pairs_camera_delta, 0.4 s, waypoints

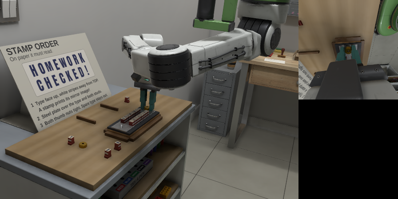R -6 25 1133, -7 93 35, 93 18 -31, 22. Base. Camera 487, 7 -93 -35

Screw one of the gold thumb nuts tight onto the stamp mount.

position x=+0 y=+0 z=+0 rotation rx=-3.0 ry=+48.1 rz=+18.4 grip=-10 | base forward=+0 left=+0 turn_left=+0.0
